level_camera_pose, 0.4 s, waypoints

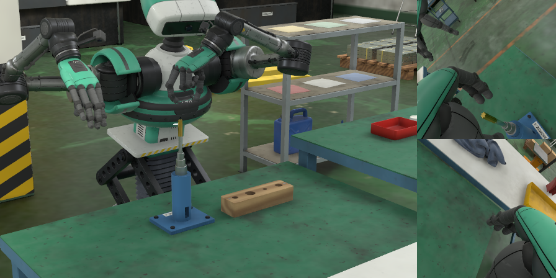R -280 433 1564, 0 100 0, 61 0 -79, 96, tips 15 -12 123, 21 106 124, 4 106 125, -13 107 122, -28 104 102. L -61 438 1776, -8 100 -1, 88 7 47, 50, tips 15 -14 125, 23 -79 125, 6 -80 126, -10 -40 66, -22 -39 60. Camera 1534, 0 30 95, 100 0 0
R430608641500600500561500421096t500500500i500500500m500500500r500500500l500500500 L485609694492600499588507547050t500500500i500500500m500500500r500500500l500500500

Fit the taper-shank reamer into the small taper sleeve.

L487608704492600499588507547050
